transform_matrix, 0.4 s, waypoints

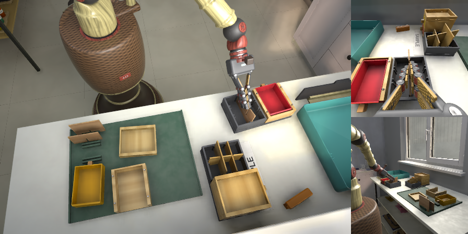R 695 307 84, 73 -22 -65, -28 -96 0, 3. Camera 939 -174 853, -40 25 -88, 55 84 -1
matrix: 0.620 -0.283 0.732 0.695 -0.181 -0.959 -0.217 0.307 0.763 0.002 -0.646 0.084; gripper: 0.003

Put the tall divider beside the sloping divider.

matrix: 0.621 -0.283 0.731 0.695 -0.182 -0.959 -0.217 0.307 0.762 0.002 -0.647 0.083; gripper: 0.017
